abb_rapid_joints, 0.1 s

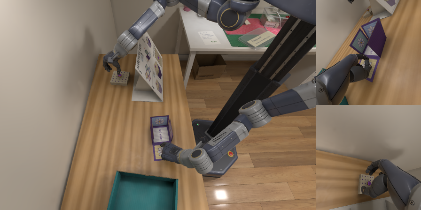R joints 76 87 -113 80 52 -62 89, 462 -560 174, -3 1 -100, 39 -92 -2, 43, tips 15 18 124, 24 76 125, 6 76 125, -10 40 66, -21 39 60. L joints -46 34 52 54 12 -70 -84, 489 -53 8, 0 -2 -100, -21 98 -2, 0, tips 33 -78 95, 29 -110 122, 5 -41 64, -10 -38 59, -22 -38 54. Torso joints 669. Base. Camera 724 73 788, -40 -41 -82, -76 65 5
T_ROB_R: MoveAbsJ [75.9,87.5,-113.2,80.5,51.7,-61.8,89.1], vmax, fine, tool0;
T_ROB_R: g_MoveTo 43.4;
T_ROB_R: Set_thumb [15.2,17.7,124.4];
T_ROB_R: Set_index [23.6,75.9,125.2];
T_ROB_R: Set_middle [6.3,76.2,125.2];
T_ROB_R: Set_ring [-9.7,40.5,66.2];
T_ROB_R: Set_little [-21.3,38.8,59.5];
T_ROB_L: MoveAbsJ [-45.6,34.3,51.6,54.1,12.4,-70.3,-83.6], vmax, fine, tool0;
T_ROB_L: g_MoveTo 0.0;
T_ROB_L: Set_thumb [33.1,-77.7,94.8];
T_ROB_L: Set_index [28.8,-109.6,121.6];
T_ROB_L: Set_middle [5.4,-40.6,64.1];
T_ROB_L: Set_ring [-9.8,-37.5,58.6];
T_ROB_L: Set_little [-21.9,-37.6,54.3];
Set_torso [669.0];
Set_base [0.0,0.0,0.0];

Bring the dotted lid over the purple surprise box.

T_ROB_R: MoveAbsJ [76.7,86.5,-112.4,77.9,51.7,-65.4,93.5], vmax, fine, tool0;
T_ROB_R: g_MoveTo 43.2;
T_ROB_R: Set_thumb [15.1,17.6,124.4];
T_ROB_R: Set_index [23.6,75.4,125.7];
T_ROB_R: Set_middle [6.3,76.4,125.3];
T_ROB_R: Set_ring [-10.5,40.5,66.3];
T_ROB_R: Set_little [-20.7,38.8,59.2];
T_ROB_L: MoveAbsJ [-45.6,34.4,51.2,53.5,11.0,-69.6,-82.9], vmax, fine, tool0;
T_ROB_L: Set_thumb [33.3,-77.8,94.9];
T_ROB_L: Set_index [27.7,-103.8,124.0];
T_ROB_L: Set_middle [5.6,-40.2,64.6];
T_ROB_L: Set_ring [-9.7,-37.9,59.0];
T_ROB_L: Set_little [-21.7,-37.7,54.2];
Set_base [0.0,0.1,0.0];
